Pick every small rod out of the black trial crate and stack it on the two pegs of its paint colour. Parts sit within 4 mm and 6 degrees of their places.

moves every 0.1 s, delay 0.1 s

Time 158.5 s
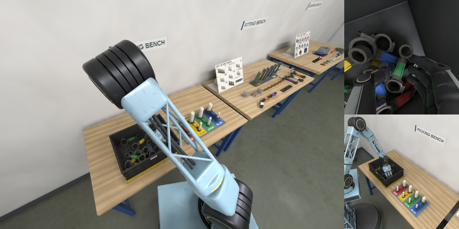C547 R475710377515597518598483510031t500471676i530526679m500525678r470524678e473537316

Rt500499500m500495500r500494500
R501500500m500495500r500494500
Rm500495500r500494500
Rm500495500r500494500
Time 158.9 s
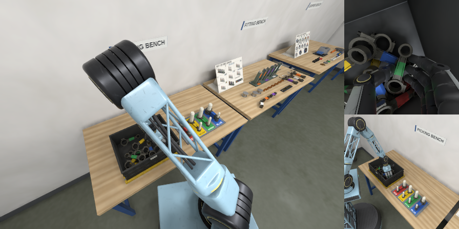C547 R475710377515597518598482510025t500471676i530526679m500519678r470517678e473537316

Rm500495500r500494500
Rm500495500r500494500
Rm500500499r500494500
Rt500510497i500494498m500495498r500495498
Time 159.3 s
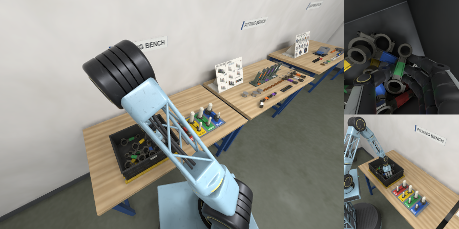C547 R476710377516597518598482510022t500471676i530526679m500516679r470511679e473537316

Rt500520493i500488497m500490496r500492496
Rt500522492i500488496m500489496r500492495
R500495500t500518493i500492497
R500487500t500518494i500493498m500489496r500489495
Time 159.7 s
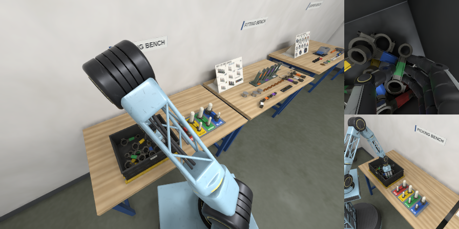C547 R475710377516597518598482510018t500474675i530521677m500515678r470511678e473537316

R500477500t500519494m500488496r500488495
R499468499499500501500t500522492m500486495r500486494
R498459499498500502500t500524490i500494498m500485494r500485493e534471487
R497450499497500503500t500525490i500493498r500484493e542467486
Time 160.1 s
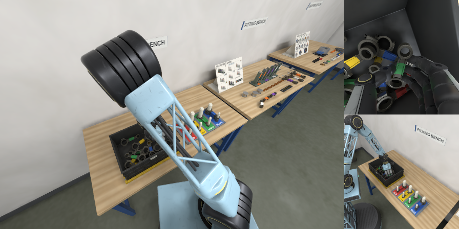C547 R475700376515597518598483510018t500474675i530520677m500515678r470511678e478532312

R497446499496500503500
R496447499496500503500m500484494
R496455499496500502500
R497465500497500502500
